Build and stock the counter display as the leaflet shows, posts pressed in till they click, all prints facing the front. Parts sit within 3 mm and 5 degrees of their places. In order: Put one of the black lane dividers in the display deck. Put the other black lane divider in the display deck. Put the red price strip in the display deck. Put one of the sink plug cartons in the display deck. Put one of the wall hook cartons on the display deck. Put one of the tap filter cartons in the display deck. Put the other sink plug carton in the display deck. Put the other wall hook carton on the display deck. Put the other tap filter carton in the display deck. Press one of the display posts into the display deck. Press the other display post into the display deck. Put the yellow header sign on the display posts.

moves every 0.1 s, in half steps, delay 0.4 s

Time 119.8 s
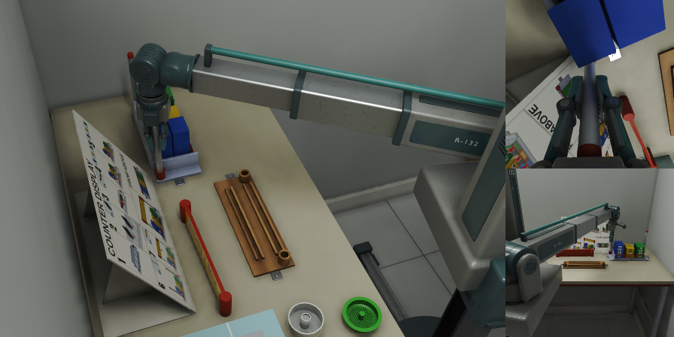C545 R450744516500600500600500497014e475688511

hold
R499482501
R499462501
R497438500
R497424500
R500414500
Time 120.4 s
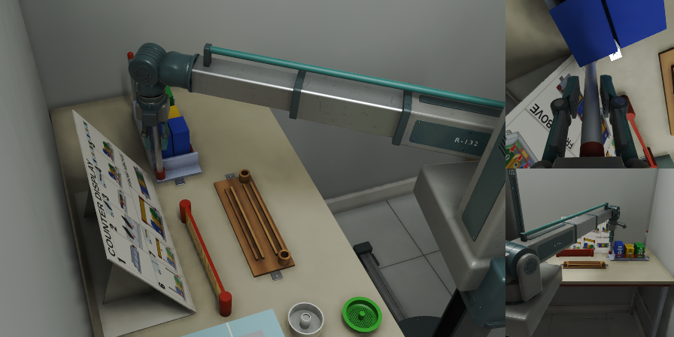C545 R450744516500600500600500497025e474688511

R500412500
R501416501
R501426499500500500503
R504446490500498500500
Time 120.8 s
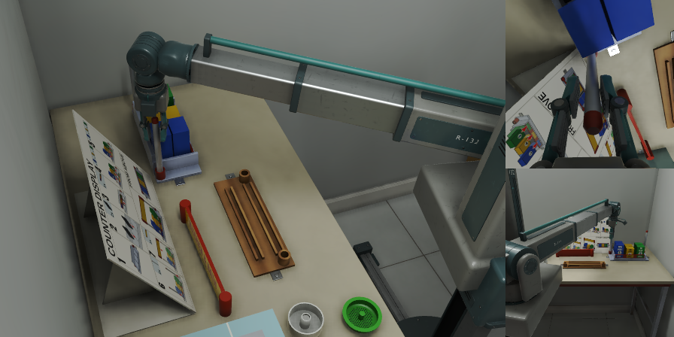C545 R449735516500600500600500497025e474680511

R511466477500496500500
R523490455500490500500
R536510431500486500500
R548530404500482500500
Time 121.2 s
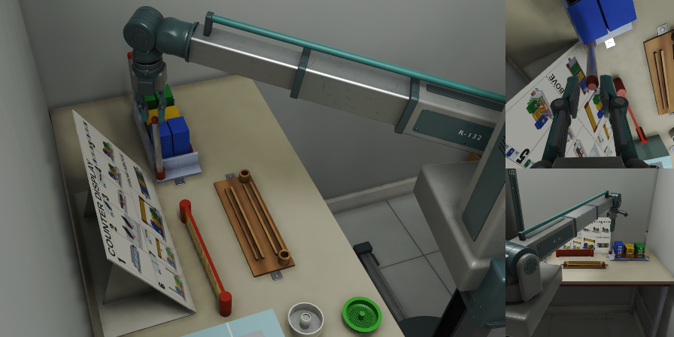C545 R450721516500600500600500497025e474667511

R556546386500478500500
R561562377500476500500
R563572373499476499500
R564580372499476499500
